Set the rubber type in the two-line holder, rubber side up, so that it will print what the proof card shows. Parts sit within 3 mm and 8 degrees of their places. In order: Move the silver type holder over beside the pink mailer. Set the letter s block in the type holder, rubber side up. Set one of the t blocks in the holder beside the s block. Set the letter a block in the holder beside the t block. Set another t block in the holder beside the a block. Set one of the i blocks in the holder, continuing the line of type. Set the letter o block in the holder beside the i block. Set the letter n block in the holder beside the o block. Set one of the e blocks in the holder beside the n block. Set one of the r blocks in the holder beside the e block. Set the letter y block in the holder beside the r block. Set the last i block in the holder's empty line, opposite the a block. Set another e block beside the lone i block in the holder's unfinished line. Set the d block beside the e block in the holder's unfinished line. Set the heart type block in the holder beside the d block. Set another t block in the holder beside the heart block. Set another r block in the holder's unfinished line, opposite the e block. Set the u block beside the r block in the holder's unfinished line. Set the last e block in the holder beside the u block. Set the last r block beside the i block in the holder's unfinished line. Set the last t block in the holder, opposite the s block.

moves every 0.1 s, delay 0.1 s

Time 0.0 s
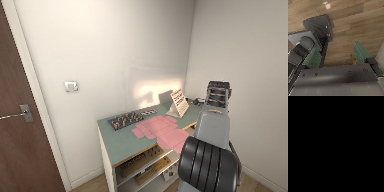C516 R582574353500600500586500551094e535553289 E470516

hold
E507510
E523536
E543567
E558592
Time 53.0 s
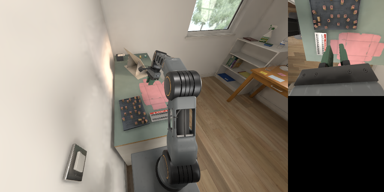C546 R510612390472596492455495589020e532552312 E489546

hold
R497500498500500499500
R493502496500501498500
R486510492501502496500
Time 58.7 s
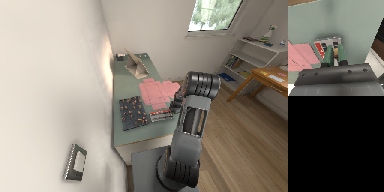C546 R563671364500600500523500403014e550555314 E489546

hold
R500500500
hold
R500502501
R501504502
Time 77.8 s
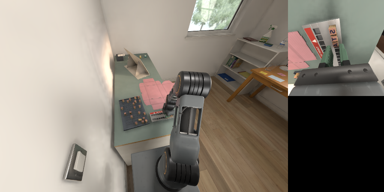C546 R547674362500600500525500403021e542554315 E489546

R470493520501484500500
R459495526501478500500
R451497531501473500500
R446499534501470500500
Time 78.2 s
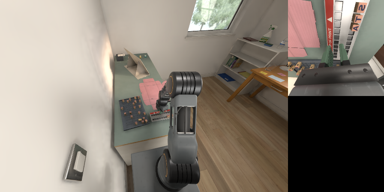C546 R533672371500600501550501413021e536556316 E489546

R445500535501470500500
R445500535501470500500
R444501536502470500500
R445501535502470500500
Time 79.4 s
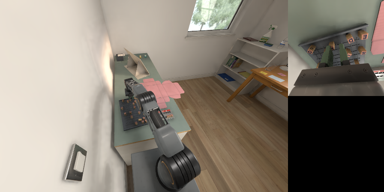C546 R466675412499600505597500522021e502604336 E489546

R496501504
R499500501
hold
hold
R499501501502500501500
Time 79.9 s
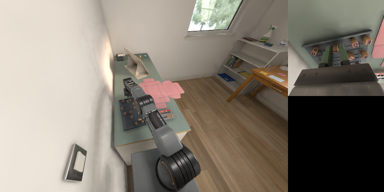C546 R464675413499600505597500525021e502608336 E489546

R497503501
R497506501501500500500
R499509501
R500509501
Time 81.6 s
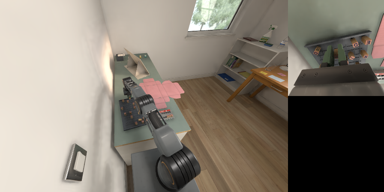C546 R464671413498600508597500525014e502602335 E489546

R523493485500487500500
R534492477499482499500
R544495470499476499500
R550499466499472499500
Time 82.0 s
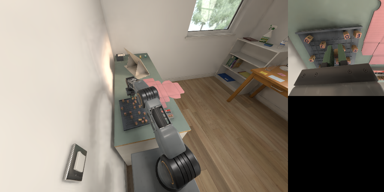C546 R475668406497600507589500546014e509581331 E489546

R553500464498471499500
R554500463498471499500
R553501463499471499500
R553501462499470499500
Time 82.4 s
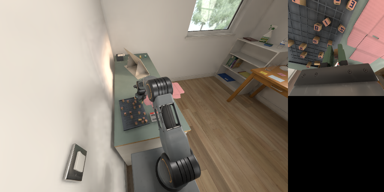C546 R498668390495600504560500580014e521565323 E489546

R553501463499470500500
R554502463499470500500
R554504464499471500500
R552505465499472500500
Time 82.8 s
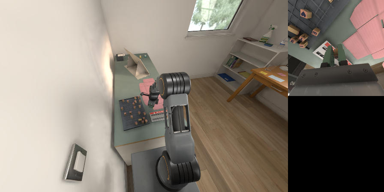C546 R522668375493600501519500598014e533556316 E489546

R547506468500474500500
R540506473500478500500
R528506481499485500500
R516504489499491500500
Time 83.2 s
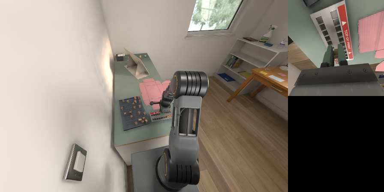C546 R541670362492600499484500599014e541553313 E489546

R507502496500495500500
hold
hold
R500500500
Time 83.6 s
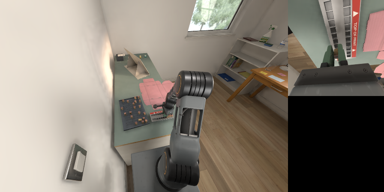C546 R544671360492600498478500597014e542553312 E489546

hold
R500503499
R499506498
R499508498
R499508499
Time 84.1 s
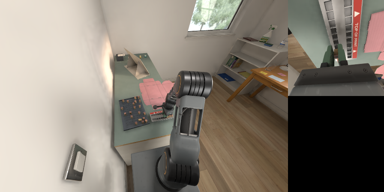C546 R543673360492600498478500597014e542554314 E489546

R500508500
R500508500
R500508500
R500508500
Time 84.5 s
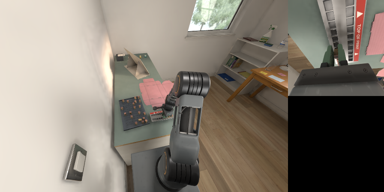C546 R543677359492600498478500598014e542556316 E489546

R500508500
R500508499
R500505499
hold
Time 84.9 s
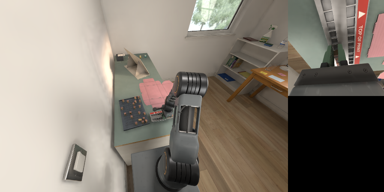C546 R543680360492600498478500598014e542557318 E489546

hold
R500501499499500500510
R500501499499500500507
hold
hold
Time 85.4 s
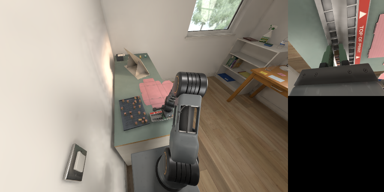C546 R543680359492600498478501598024e542557318 E489546

R500498501
R500489501
R499481500500501500500
R494483498500504500500
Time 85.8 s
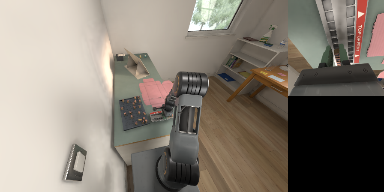C546 R543676360492600498478500598021e542555315 E489546

R487490496500508499500
R475493493499516498500
R463494489499524498500
R452497485499532497500
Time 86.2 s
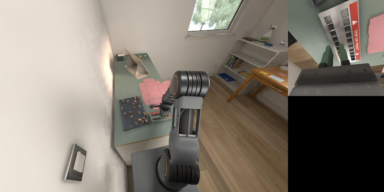C546 R533672356494600499502501600021e536551311 E489546

R446500484499536497500
R450505484499534497500
R459509487500529498500
R471509491500520499500
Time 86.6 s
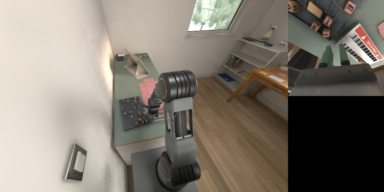C546 R512674349499600500549501587021e524551309 E489546

R482506494500512499500
R492503498500506500500
R498501500
hold
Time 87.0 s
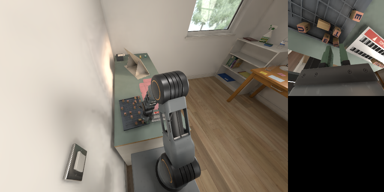C546 R507675348500600500559500581021e521552309 E489546

hold
R501502501
R501504502
R501506501
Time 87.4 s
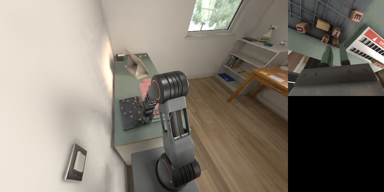C546 R507676348500600500559500581021e521552310 E489546

R500508500
R500509500
R500509500500500500488
hold
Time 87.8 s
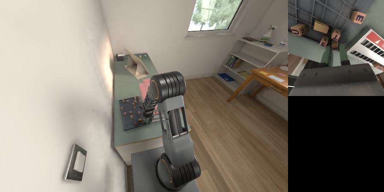C546 R507679348500600500559500581021e520554312 E489546

R500501500
hold
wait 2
R500499500
R500494500
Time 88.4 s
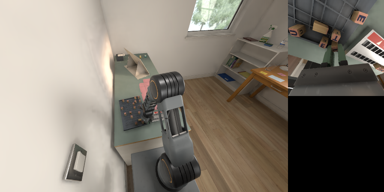C546 R507680348500600500559500581014e520555313 E489546

R500488500
R500480500
R501476500500501500500
R503482501500506500500
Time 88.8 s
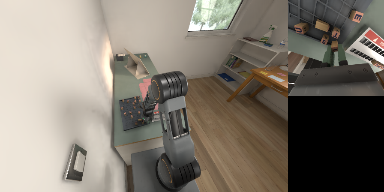C546 R507674348500600500559500581014e522550307 E489546

R506490502500512500500
R511493504500522500500
R516493505500532500500
R520496506500542500500
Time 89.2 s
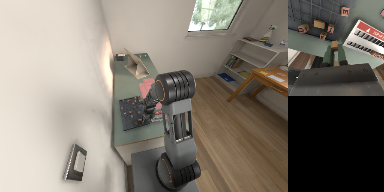C546 R511669349500600500577500563014e525548305 E489546

R523499508500548500500
R525500508500550500500
R525500508500550500500
R525501508500550500500
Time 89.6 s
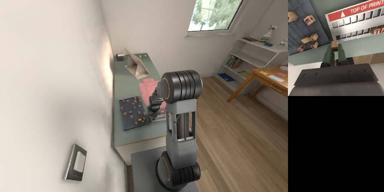C546 R521668353500600500600500496014e530549306 E489546

R524501508500550500500
R524503508500551500500
R524504508500550500500
R522506507500545500500
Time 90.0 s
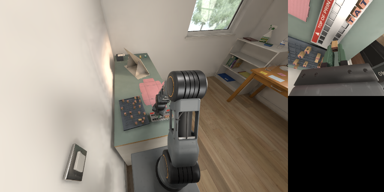C546 R530669356500600500575501434014e534550308 E489546

R518506505500538500500
R512504504500526500500
R507503503500516500500
R504502501500508499500
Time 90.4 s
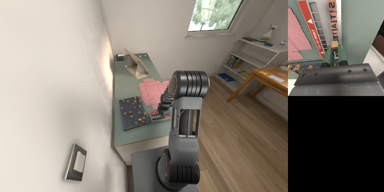C546 R538671359499600500528500404014e537551311 E489546

hold
hold
hold
R500502499
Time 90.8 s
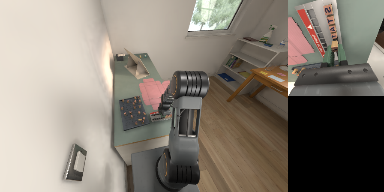C546 R539672359500600500521500402014e538552312 E489546

R500505499
R500508499
R500509500
R500508500
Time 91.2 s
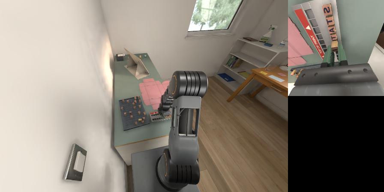C546 R539674359500600500522500402014e538553313 E489546

R500507500
R500508500
R500508500
R500508500
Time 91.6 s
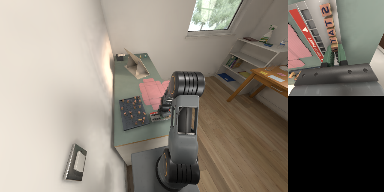C546 R539678359500600500522500402014e538555315 E489546

R500507499
R500505499
hold
hold
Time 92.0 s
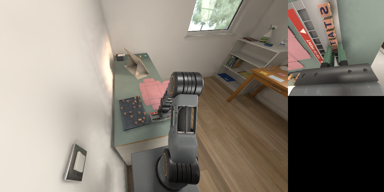C546 R539680359500600501522500402014e538556317 E489546

R500500499500500501510
R500500499500500501507
hold
hold
